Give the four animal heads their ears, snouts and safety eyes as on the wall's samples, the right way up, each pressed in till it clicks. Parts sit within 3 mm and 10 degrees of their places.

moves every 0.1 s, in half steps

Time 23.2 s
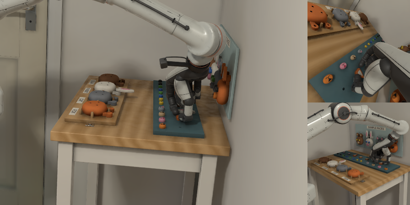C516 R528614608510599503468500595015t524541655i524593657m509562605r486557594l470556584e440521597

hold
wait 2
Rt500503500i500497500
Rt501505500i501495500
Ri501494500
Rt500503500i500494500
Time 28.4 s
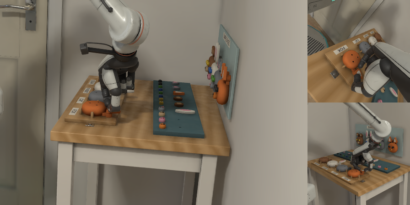C516 R478609601507600501472501596013t524541655i525588656m509562596r486559585l470557578e409485598

R498492502500508506500t500498500i499508500m500500505r500500503l500499502
R500492502498518512500m500500507r500498504l501498504
R502494500498514510500t500501500i500501500m500500507r500498505l501498504
R500496500i500499500r500499504l501500502
Ri500498500m500500502r500500503l500500502
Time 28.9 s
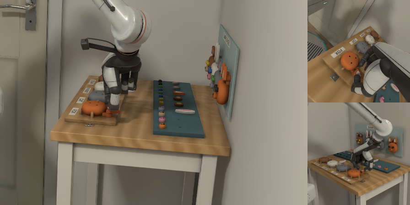C516 R477608601500600500480500598018t524539655i524595657m509562604r486557591l470555582e409485598

Rm500500501l500501502
Rt500502500i500498500m500500501r500500502
R500500500t500507500i501493500
R500502498t500511500i501488500
Rt500510500
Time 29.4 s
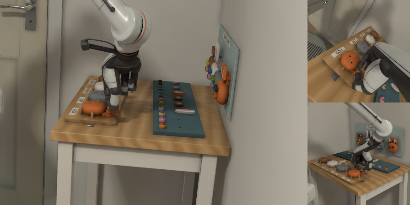C516 R477609601500600500480500598004t524548655i525585657m509562605r486557594l469556584e410485598

R498500500
R498506500t501500497i501494497m500500499r500501499l501500499
R498514500t500496500i500499500m500500501r500501500l501500500
R498522500t500501500
R498528500t501507498i501495498m500500499r500500498l500500499
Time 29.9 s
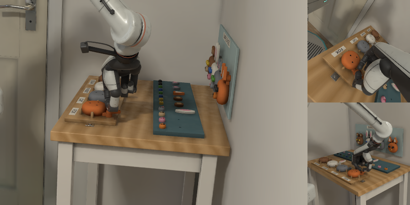C516 R478610601500600500480500598000t525551653i526580654m509561605r486558594l470556584e410486598

R498534500500500500500t502514494i503488494m500499495r500500496l500500496
R498538502t502518492i503483492r500500496l501500496
R496534500t502512496i502489496m500500495r500500496l501501496
Rt501510498i500491499m500500495r500500496l501501496
R488534494i498492499m500500496r500501496
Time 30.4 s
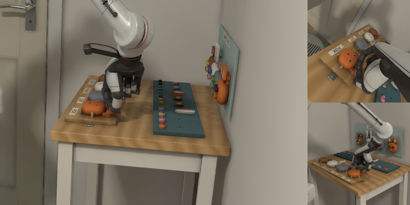C516 R479611601499600500482500598000t525558648i530573650m509561597r486557587l470557578e412487597

R482534493t501507499i497495500m500500496r500501496l500501497
R490532496t502506500i500495501m500500496
R492512498t502502501i500499502m500500499r499500500l501500500
R492488498t501493504i498509505m500500507r500499505l501498504
R498470500500502496500t500486505i497516506m499501511l501497505
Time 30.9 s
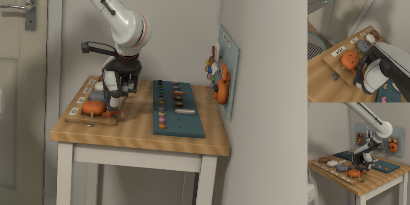C516 R478609601500600500481500598000t525554652i527579654m509561598r486557587l470556579e411486598

R508458504500506496500t500487505i497515504r500500504l500499507
R535466515500508496500t500492502m500500503r500500503
R565476526500508496500m500500502r500500503l500500502
R585488533500506496500r500500503l500500501
R593494539500506496500
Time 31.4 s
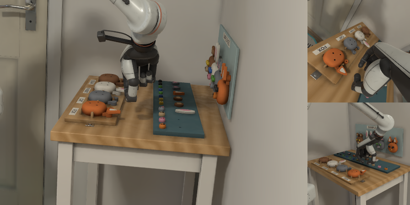C516 R493603607503600500487500599012t525543655i525591657m509561605r486557593l470555584e413487600

R595498539502508494500
R593498537502508492500
R593500539500508492500
R595502541500508494500
R591510537502508492500
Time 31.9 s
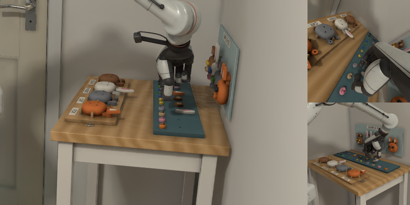C516 R520603617506600500495500600012t525543655i525591657m509561605r486557593l469555584e427499602

R581518531502508492500
R555526522500508492500
R533528515500506492500
R512518506500504492500
hold
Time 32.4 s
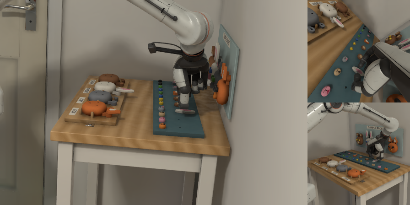C516 R531609621510600499500501600012t525543655i525591657m509561605r486557593l469555584e434508604

R498498500
hold
hold
hold
R502504510
R505508518502502500500
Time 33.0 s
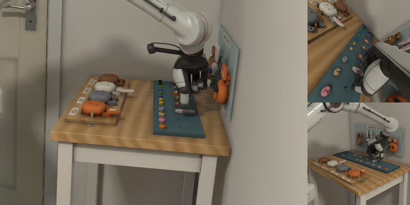C516 R531610622511599500500500600012t525543655i525591657m509561605r486557593l469555584e434508604

R505514516
R502514508
R500514504
R498512502
hold
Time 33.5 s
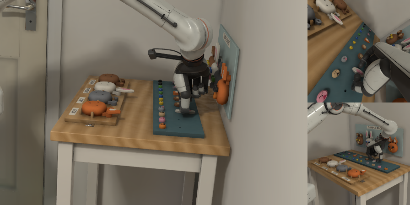C516 R532614624510599500501500600012t525543655i525591657m509561605r486557593l469555584e436510604

hold
hold
hold
Rt500503500i500497500
Rt500506500i501495500
R496500502i501494500
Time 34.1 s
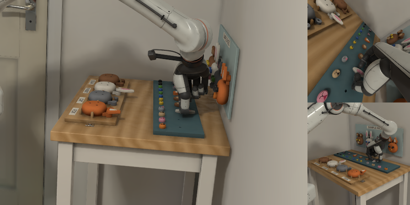C516 R532614624511599500501500600008t525546655i525588657m509561605r486557593l469555584e436510604

Ri501494500
Rt500498500i500499499
Rt500500499i500498498m500500498r499500499l501500499
Rt500502498i500497498m500500495r500500496l501501496
R498496500t500504499i500496499
